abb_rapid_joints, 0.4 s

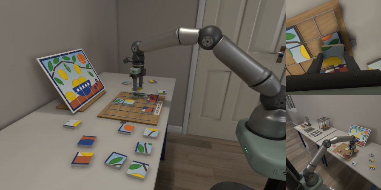R joints 2 48 -19 62 14 73 -4, 683 -129 70, 0 0 -100, -26 -97 0, 53. Torso joints 405. Base. Camera 445 789 415, 20 -90 -38, -97 -23 2
MoveAbsJ [1.6,47.6,-19.0,61.8,14.4,72.6,-4.2], vmax, fine, tool0;
g_MoveTo 53.0;
Set_torso [405.4];
Set_base [0.0,0.0,0.0];

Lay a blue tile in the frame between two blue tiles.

MoveAbsJ [-11.2,49.1,-28.7,61.8,22.3,74.0,41.9], vmax, fine, tool0;
g_MoveTo 40.0;
Set_base [-0.1,0.0,0.0];
